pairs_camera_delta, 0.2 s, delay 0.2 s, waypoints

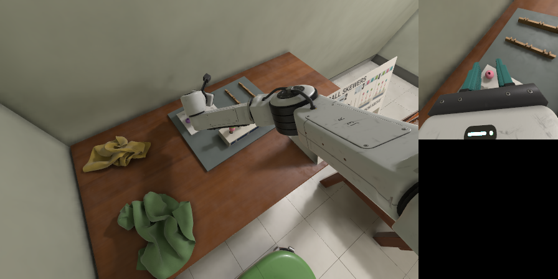R -9 -213 801, 22 -37 90, 96 24 -14, 35. Base. Head -30 60. Camera 666, 0 -50 -87

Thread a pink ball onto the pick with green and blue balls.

position x=-2 y=+4 z=+11 rotation rx=+0.1 ry=-0.2 rz=-0.2 | base forward=+0 left=+0 turn_left=+0.0
